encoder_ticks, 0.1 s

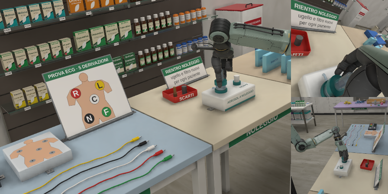R joints -42 12 93 -38 -105 85, 509 223 969, -1 0 -100, 60 -80 0, 51, tips 20 21 148, 31 91 150, 8 91 150, -14 51 67. Torso joints 823. Base. Camera -395 1202 1452, 77 -51 -37, -59 -80 -12
1567,2184,3108,1613,849,3013,51,20,21,148,31,91,150,8,91,150,-14,51,67,823,0,0,2048

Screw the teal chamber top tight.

1579,2121,3188,1637,962,2842,60,20,17,149,30,95,150,8,95,150,-14,48,76,823,0,0,2048
